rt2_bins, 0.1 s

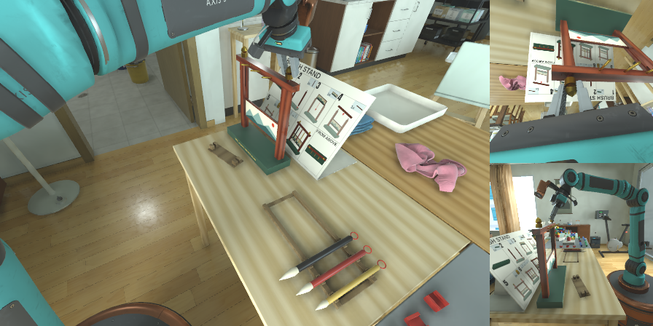R 814 16 337, 47 1 -88, -2 100 0, 20. Camera 250 -283 571, 58 47 -67, 62 -78 -1

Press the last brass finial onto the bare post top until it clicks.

0 128 128 125 128 128 128 254
